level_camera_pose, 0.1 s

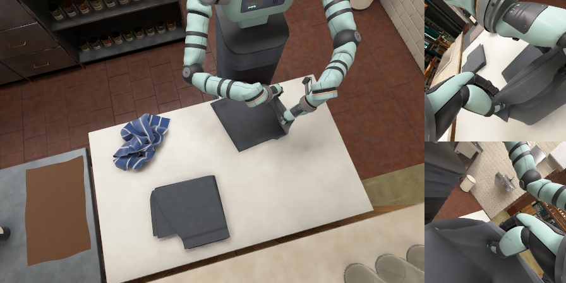R 223 938 475, 15 99 8, 86 -17 48, 3, tips 13 35 103, 17 51 105, 4 50 105. L 270 916 361, 10 99 6, 86 -12 49, 4, tips 14 -32 104, 18 -49 105, 4 -48 105. Base. Camera 1943, -4 96 28, 100 4 0
R556735369515599508586483548003t500500500i500500500m500500500 L567729340510599506586488549004t500500500i500500500m500500500 B500500500

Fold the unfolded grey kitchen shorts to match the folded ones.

R557735369515599508586483548000t504528485i499478490m500489495 L569729341510599506586488549000t503469484i498521490m500510495 B501496499
